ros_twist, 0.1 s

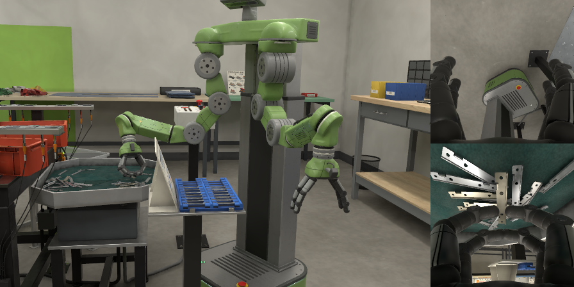R 385 -310 39, 12 46 -88, -97 24 0, 6, tips 19 -11 131, 18 12 130, -18 7 130, -18 -4 130. L 245 540 114, 0 0 -100, 83 -56 0, 126, tips 18 74 147, 18 -74 147, -18 -74 147, -18 74 147. Base. Camera 1234 1228 514, -63 -75 -18, -77 64 2

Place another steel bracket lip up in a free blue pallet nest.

right_twist: {linear: {x: 0.002, y: 0.000, z: 0.004}, angular: {x: 0.00, y: 0.00, z: 0.00}}
right_gripper: {position: 0.000}
right_thumb: {thumb_x: 0.000, thumb_y: 0.000, thumb_z: 0.000}
right_index: {index_x: 0.000, index_y: -0.010, index_z: 0.001}
right_middle: {middle_x: 0.000, middle_y: 0.000, middle_z: 0.000}
right_ring: {ring_x: 0.000, ring_y: 0.000, ring_z: 0.000}
left_twist: {linear: {x: 0.000, y: 0.000, z: 0.000}, angular: {x: 0.00, y: 0.00, z: 0.00}}
left_gripper: {position: 0.126}
left_thumb: {thumb_x: 0.000, thumb_y: 0.000, thumb_z: 0.000}
left_index: {index_x: 0.000, index_y: 0.000, index_z: 0.000}
left_middle: {middle_x: 0.000, middle_y: 0.000, middle_z: 0.000}
left_ring: {ring_x: 0.000, ring_y: 0.000, ring_z: 0.000}
cmd_vel: {linear: {x: 0.000, y: 0.000}, angular: {z: 0.00}}
